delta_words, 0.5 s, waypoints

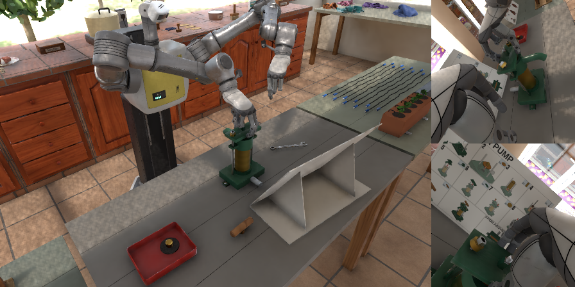R 85 549 880, 0 100 0, 63 0 -77, 52, tips 13 16 134, 26 84 135, 6 84 135, -11 47 60. L 212 500 1065, 0 100 0, 34 1 94, 17, tips 15 -27 134, 16 -74 135, 7 -47 80, -11 -44 71. Base. Camera 765, -2 57 82, 100 3 0

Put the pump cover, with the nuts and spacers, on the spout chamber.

R down 10 tipaway 0 close 15t504537490i498480496m499480494r500499500 L right 0 close 1t500500500i500500500m500501500r500500499 B500500500
